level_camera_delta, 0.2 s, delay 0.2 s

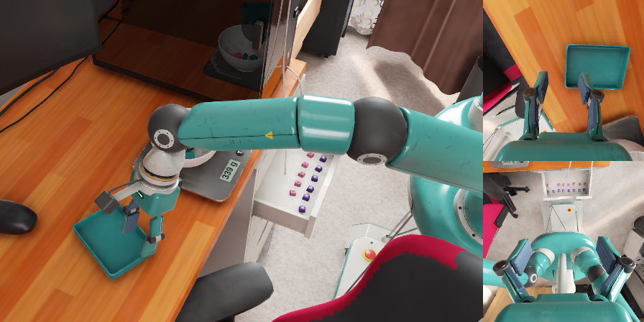R 257 437 874, 0 100 0, 38 0 93, 96. L -124 779 490, -25 94 -22, -66 0 75, 48. Camera 1116, 5 76 65, 100 -7 0

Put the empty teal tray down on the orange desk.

R500500500500500500500 L560437505500500499539
